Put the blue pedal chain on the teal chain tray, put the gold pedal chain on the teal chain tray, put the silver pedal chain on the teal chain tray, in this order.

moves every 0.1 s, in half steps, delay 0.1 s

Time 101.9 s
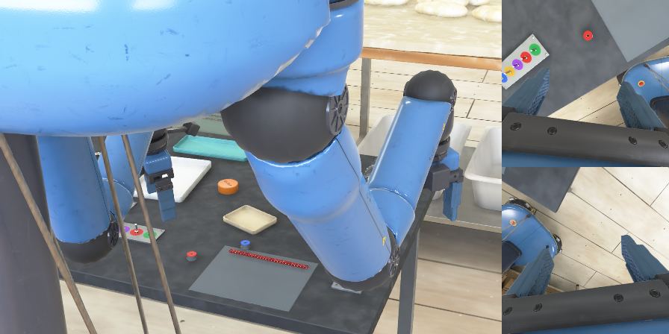C525 R571665541503600506594495535094e535635471 L456684601506599514536511407094e437651518

hold
B500501499
B500505497
B499510494
B498516491
B498521488
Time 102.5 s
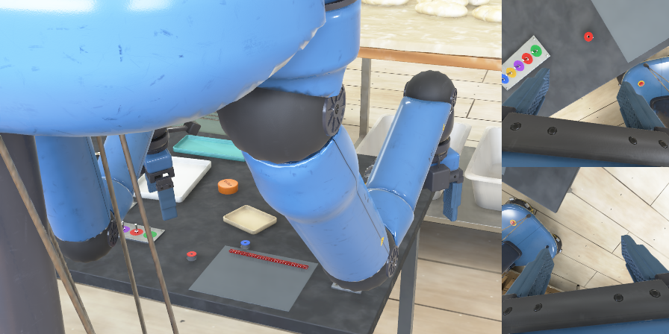C525 R571665541503600506594495534094e534635472 L457684602506599514535511407094e436651520

B498526486
B498530483
B497534480
B497537478
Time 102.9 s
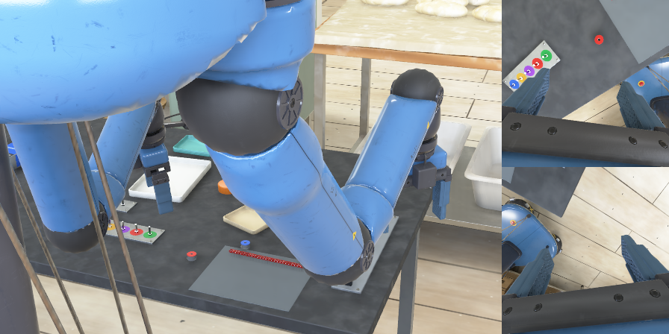C525 R566665544503600506595495530094e527635476 L454684609507599514531511406094e431651528

B497541476
B497545474
B497548472
B497550471
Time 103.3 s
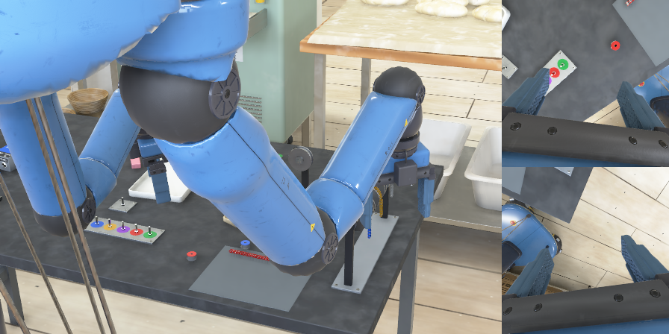C525 R560665547503600506597495522094e515635482 L453684620508599513524511404094e423651541

B496552470
B496553469
B496555468
B497556468
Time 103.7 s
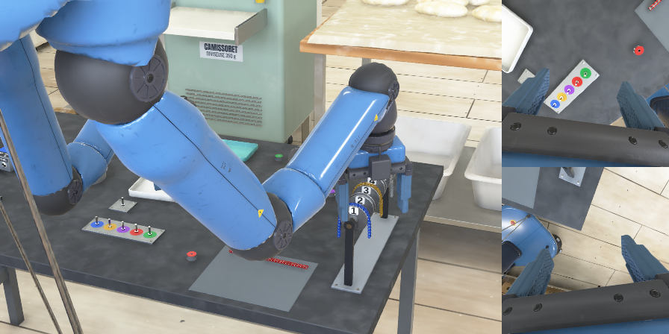C525 R551665553504600506599495513094e501635492 L452684636509599512515511402094e415651559

B497555468
B496555468
B496555468
B496553469
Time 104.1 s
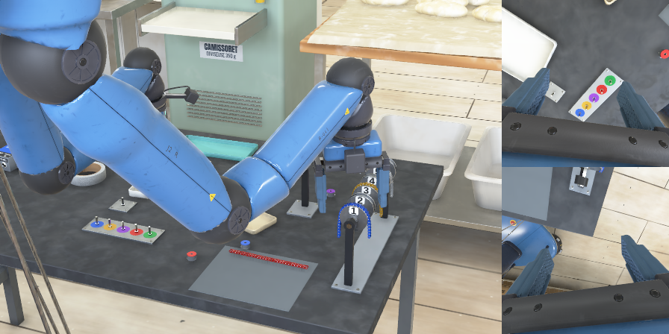C525 R543665559505600505600495503094e487635504 L453684652511599511505511401094e409651579

B497551471
B497549472
R502500499 B497546473
B496543475
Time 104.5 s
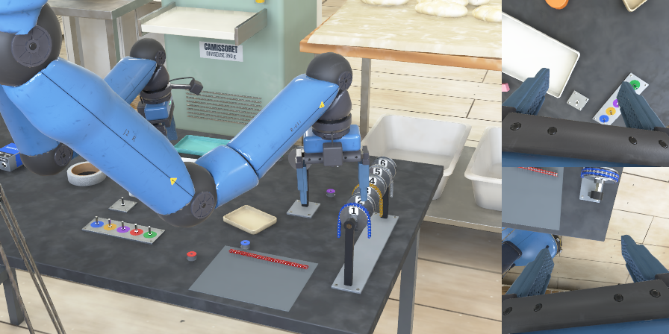C525 R536665566505600505600495494094e475635516 L455684667512599510496511401094e404651599

B497540477
B497536479
B498532481
L501498497 B498528484
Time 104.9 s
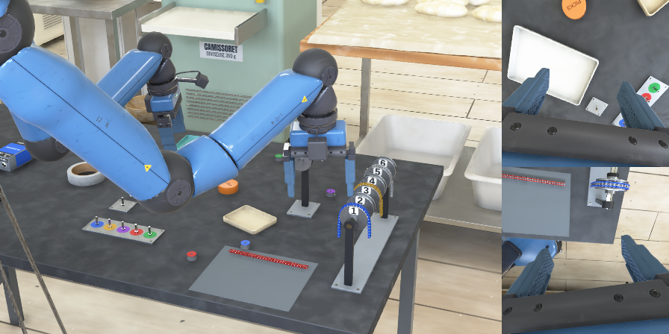C525 R531665572505600504599495487094e467635526 L457684678512599509489511401094e402651614

B498523487
B498518489
B499513492
B499508495
